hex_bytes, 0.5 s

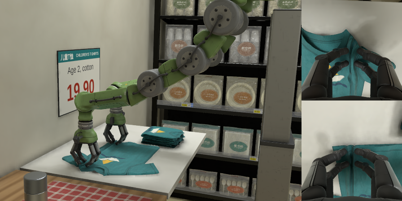R -158 529 1645, 0 100 1, 95 0 -32, 17, tips 18 -19 143, 18 14 142, -18 14 142, -18 -14 142. L -253 530 1359, 0 100 0, -95 0 31, 18, tips 18 19 143, 18 -15 142, -18 -15 142, -18 14 142. Base. Camera 544, 1 19 98, 100 -3 0

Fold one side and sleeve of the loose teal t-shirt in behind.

8028057FD800800800B9380078A8338008C48468008B983D80074783C7FB7F6804800800800B838008808258007418458007418458008C3847800800800
